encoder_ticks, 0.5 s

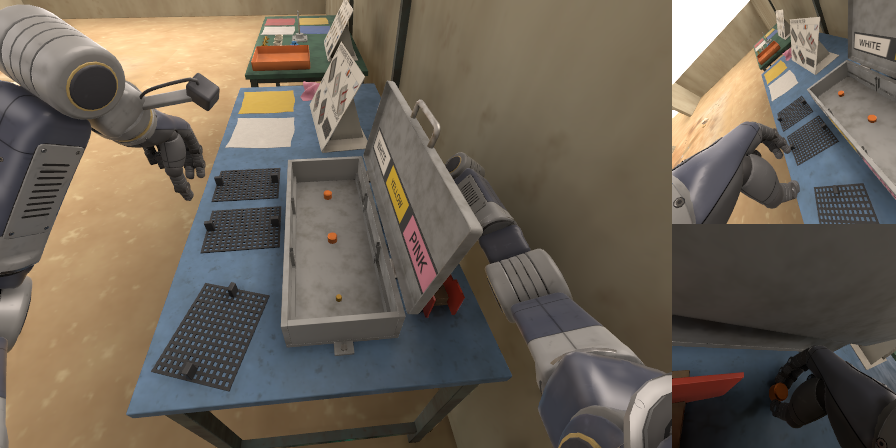R joints 24 66 -36 24 66 -68 -67, 683 -273 18, 0 0 -100, 65 76 0, 21, tips 15 26 125, 24 63 126, 6 62 126, -10 40 66, -22 39 60. L joints 30 81 -44 96 50 -112 40, 532 166 323, 0 0 -100, -100 0 0, 40, tips 15 -19 125, 24 -74 126, 6 -74 125, -10 -40 66, -21 -39 60. Torso joints 553. Base. Head -8 45. Camera 115 -11 616, 70 -10 -71, -14 -99 0
2317,2794,1639,2320,2801,1272,1280,21,15,26,125,24,63,126,6,62,126,-10,40,66,-22,39,60,2389,2974,1547,3141,2616,779,2503,40,15,-19,125,24,-74,126,6,-74,125,-10,-40,66,-21,-39,60,553,0,0,2048,1957,2561

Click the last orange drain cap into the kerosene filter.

2317,2794,1639,2320,2801,1272,1280,4,16,38,122,23,56,124,6,59,123,-10,40,62,-20,40,56,2389,2974,1547,3141,2616,779,2503,40,15,-18,125,24,-74,126,6,-74,125,-10,-41,66,-21,-39,60,553,0,0,2048,1959,2561
